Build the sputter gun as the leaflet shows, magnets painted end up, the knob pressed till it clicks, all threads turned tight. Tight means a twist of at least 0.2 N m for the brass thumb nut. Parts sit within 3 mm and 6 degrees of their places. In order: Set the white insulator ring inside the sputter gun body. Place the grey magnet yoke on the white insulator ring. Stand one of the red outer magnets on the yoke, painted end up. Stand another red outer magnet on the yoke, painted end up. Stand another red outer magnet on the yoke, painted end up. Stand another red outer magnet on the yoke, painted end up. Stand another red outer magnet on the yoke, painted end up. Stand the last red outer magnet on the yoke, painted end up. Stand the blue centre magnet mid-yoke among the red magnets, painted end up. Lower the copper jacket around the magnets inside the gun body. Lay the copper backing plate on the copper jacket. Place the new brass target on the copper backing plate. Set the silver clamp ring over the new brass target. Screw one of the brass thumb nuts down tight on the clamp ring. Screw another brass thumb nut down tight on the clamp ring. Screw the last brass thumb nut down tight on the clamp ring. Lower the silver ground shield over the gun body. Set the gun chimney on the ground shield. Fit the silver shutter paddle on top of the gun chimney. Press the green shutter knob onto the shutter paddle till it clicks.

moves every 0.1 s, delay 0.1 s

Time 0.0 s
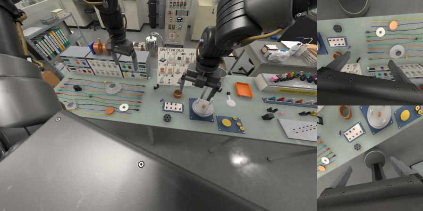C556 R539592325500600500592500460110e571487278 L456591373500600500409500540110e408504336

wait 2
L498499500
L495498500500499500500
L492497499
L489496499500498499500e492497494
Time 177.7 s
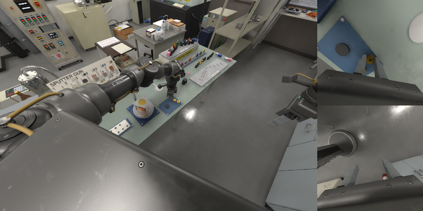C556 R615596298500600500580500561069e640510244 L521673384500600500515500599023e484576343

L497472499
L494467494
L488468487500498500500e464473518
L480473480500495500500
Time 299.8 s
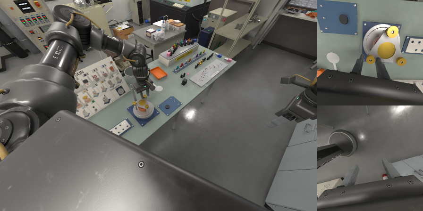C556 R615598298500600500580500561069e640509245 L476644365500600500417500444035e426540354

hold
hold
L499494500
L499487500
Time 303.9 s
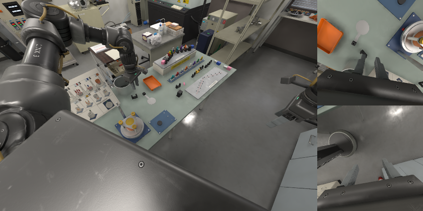C556 R615598298500600500580500561069e640509245 L458633377500600500462500408028e411537350

L459519530500461500500
L459518530500461500500e492514498
L465516526501464500500
L473513520501470500500
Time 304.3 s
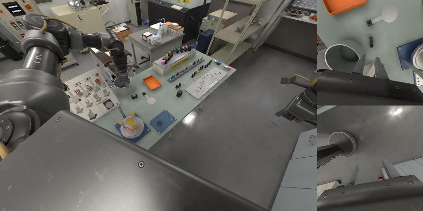C556 R615598298500600500580500561069e639509244 L440641390501600499519499402028e405544348

L483513513500482500500
L491514507
L497510503
L499503501501500501500
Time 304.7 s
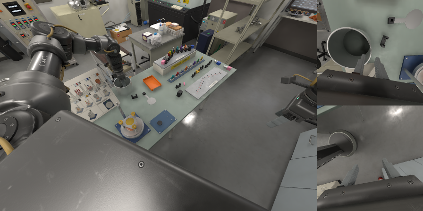C556 R615597298500600500580500561069e640509245 L432647396501600500546499411028e405549349

hold
hold
hold
hold
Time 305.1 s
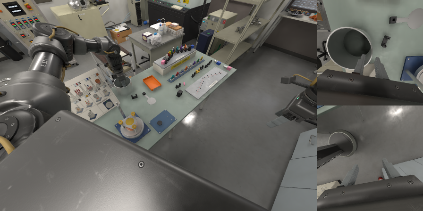C556 R615597298500600500580500561069e639509245 L431648396500600500546500411028e405549349

hold
hold
L501506498
L501513497
L500519497
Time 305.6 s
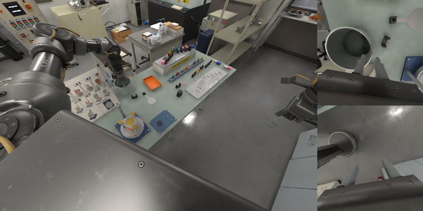C556 R615597298500600500580500561069e639509245 L432650396500600500546500411028e405550349

L500520500
L500521500
L501520500
L501518499
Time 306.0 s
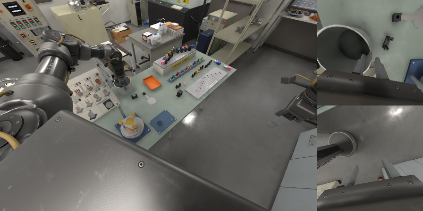C556 R615597298500600500580500561069e639509244 L432658395500600500546500411028e407555349

L500515499
L500508500
hold
hold
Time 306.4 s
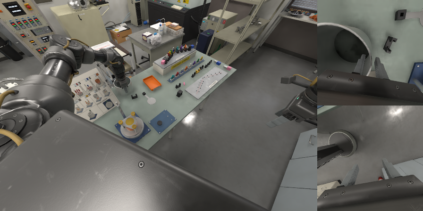C556 R615597298500600500580500561069e639509245 L432664395500600500546500411028e409559350

L500500500500500500472
hold
hold
hold
hold
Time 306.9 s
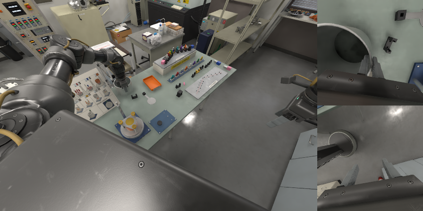C556 R615597298500600500580500561069e639509245 L432664395500600500546500411005e409559350

hold
hold
L500499500500500500500
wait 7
L500490500
L500480500
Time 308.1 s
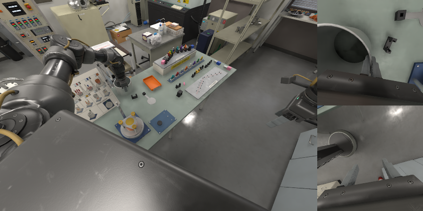C556 R615597298500600500580500561069e639509245 L432664395500600500546500411004e409559350

L501470500
L502465497
L506463494
L511465490
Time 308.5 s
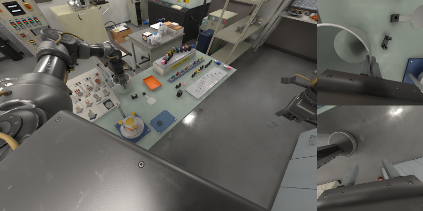C556 R615597298500600500580500561069e640509244 L432653395500600499546499411004e406552349

L518467485
L523467480
L528464476
L529462474
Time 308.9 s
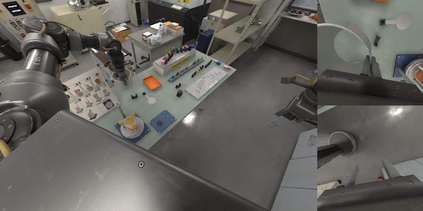C556 R615597298500600500580500561069e640509244 L439639389500600500546500411004e403545347

L531460474e503476497
L531461473e509472498
L531461473e511470498
L531460474e513465497
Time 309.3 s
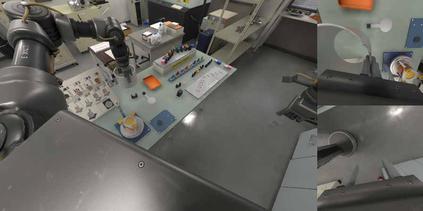C556 R615596298500600500580500561069e639509244 L450624380500600500546500411004e404534346

L530462474e515465496
L530462473e518462494
L528464475e518467494
L525468478e516474495
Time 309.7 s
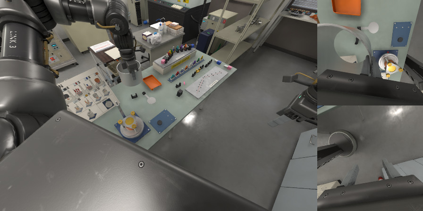C556 R615596298500600500580500561069e639508244 L464607368500600500546500411004e410519345

L520475483e513482496
L513483489e509488497
L507491495e506494499
Le502497500
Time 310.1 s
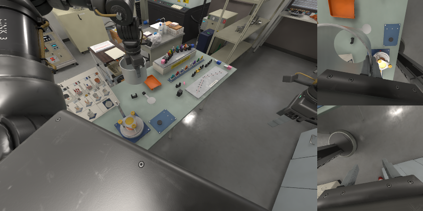C556 R615596298500600500580500561069e639508244 L472596361500600500546500411004e415511343

L500499499
hold
B500500501
B497500509
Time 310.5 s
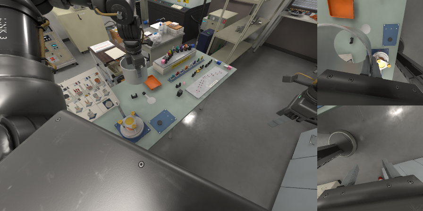C556 R615596298500600500580500561069e639509244 L473596360500600499546499411004e416511343

B492500524
R498499500 L498498499502500500500 B486500541
L495498498 B482499555
L494498498 B479499565
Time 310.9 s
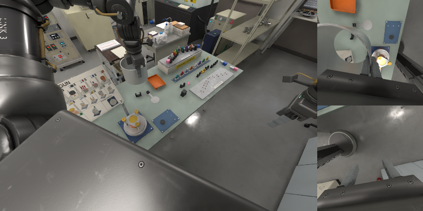C556 R614597298500600500580500561069e638508244 L472596360500600500546500411004e415511342

R497498499 L496498499 B477499569
B478499567
B480499562
B483499553
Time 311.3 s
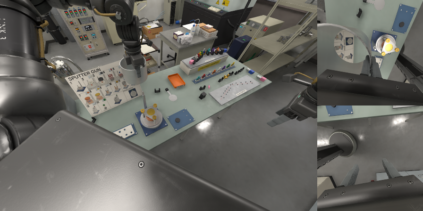C556 R615596298500600500580500561069e640508244 L473596360501600500546500411004e416511343

B487499538
B492500522
R502501499 L503499501
hold
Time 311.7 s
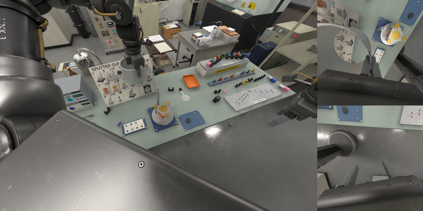C556 R615596298500600500580500561069e640508245 L473596360501600500546500411004e416511343

hold
hold
R499499499
hold
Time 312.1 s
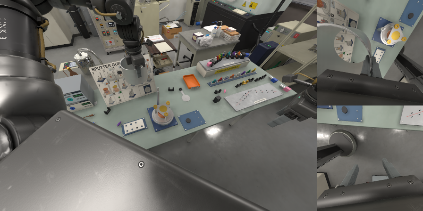C556 R614596298500600500580500561069e638509244 L473596360500600500546500411004e415511343

hold
hold
hold
hold
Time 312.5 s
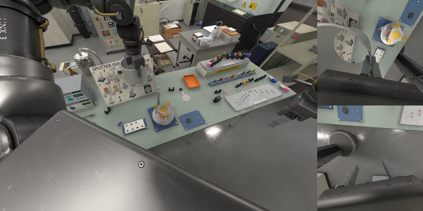C556 R615596298500600500580500561069e640509244 L473596360501600500546500411004e416511343

L504500492501507500500
L509502484501515500500
L516504475501524501500
L523505468501531501500
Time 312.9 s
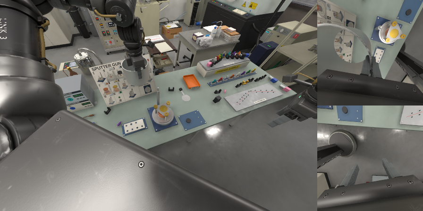C556 R615596298500600500580500561069e639509244 L475597357501600500537500407004e417511343

L527507462500537501500
L528507459500540501500e531494504
L528507458500541500500e535494503
L526508461500540500500e536495502
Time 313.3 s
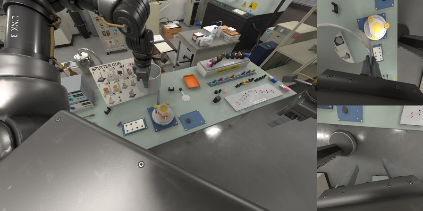C556 R615596298500600500580500561069e639509244 L485600343500600500486500401004e427510345

L519508470501534500500e531497501
L513508480501526500500e522501502
L509511486500514500500e516506504
L507517490e515510506
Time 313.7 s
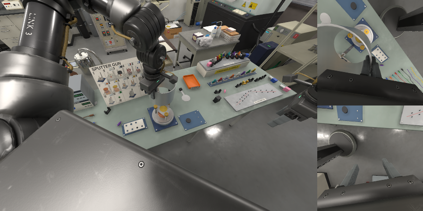C556 R615596298500600500580500561069e639509244 L494604330499600500439500420004e441509347

L504521494501500499500e512514507
L502523498e509517507
L500524499e506519508
L500524500e506518507
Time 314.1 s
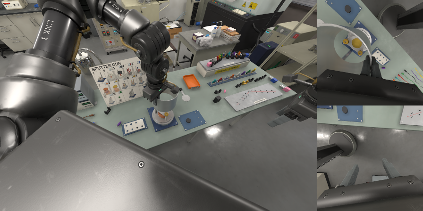C556 R615596298500600500580500561069e639509244 L496611327499600500436500423004e447515349

L500521500e505516506
L500517500e504514505
L500509500e502508503
Le500502501
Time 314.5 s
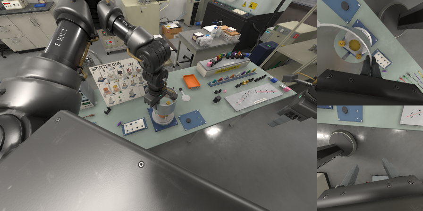C556 R615596298500600500580500561069e639508244 L496622327499600500436500423004e450523352

L500499499
hold
hold
hold
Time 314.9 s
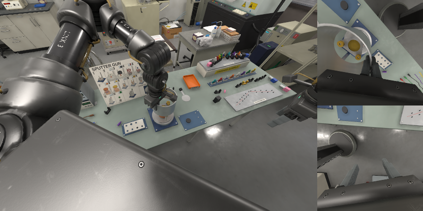C556 R615596298500600500580500561069e639509244 L496623327499600500436500423004e450524352

hold
L500504500500500498500
L500511500
L500517500
L501520500e507515503
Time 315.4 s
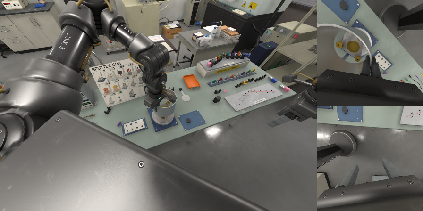C556 R615596298500600500580500561069e639509244 L496627327501600499436500423004e449527353

L500521500e507516502
L500521499e505517503
L500521499e504519503
L500521500e503519503
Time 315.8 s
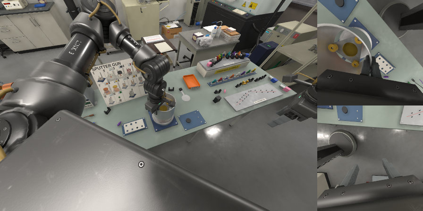C556 R615596298500600500580500561069e639509244 L496636326500600499436500423004e452534354

L500520500e503519502
L500517500e504513501
L500509500e503507500
hold
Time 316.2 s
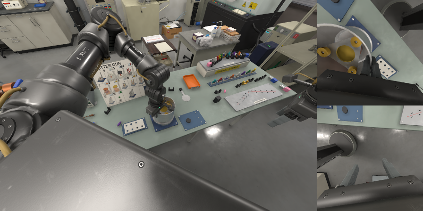C556 R615596298500600500580500561069e639509244 L496644327500600499436500423004e454541355

hold
hold
hold
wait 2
L500500500
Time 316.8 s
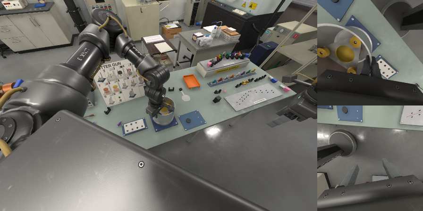C556 R615596298500600500580500561069e639509244 L496645327500600499436500423004e454542355

L500502501
L499504501
L499504501
L500504500
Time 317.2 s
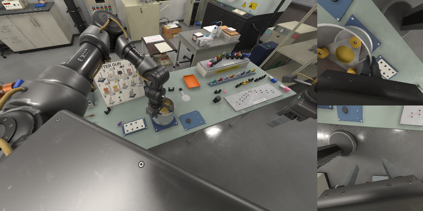C556 R615596298500600500580500561069e639509244 L496646327501600499436500423004e453543356

L500504499
L500504499
L500502500
L500501500
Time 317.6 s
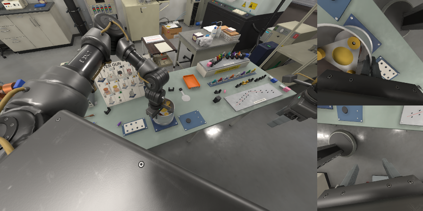C556 R615596298500600500580500561069e639509244 L496649327501600499436500423004e453545356

hold
hold
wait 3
L500500500500500500510
hold
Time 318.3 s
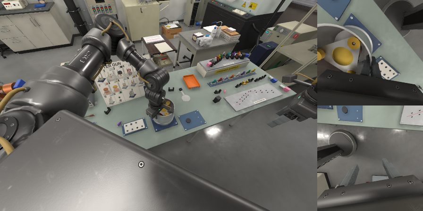C556 R615596298500600500580500561069e639509244 L496649327500600500436500423004e454546356

hold
hold
hold
hold
hold
